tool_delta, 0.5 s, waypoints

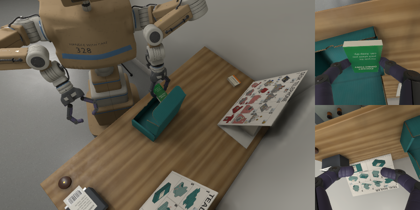R -238 750 315, 51 67 -54, 83 -22 51, 44, tips 0 -31 130, 0 30 131. L 83 789 497, 18 96 -21, 77 -1 64, 51, tips 0 29 146, 0 -38 146. Base. Camera 1755, 7 88 47, 100 -8 0

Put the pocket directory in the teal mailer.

R500500500500500500501t500500500i500500500 L458434564496476488485t500490498i500516498 B500500500
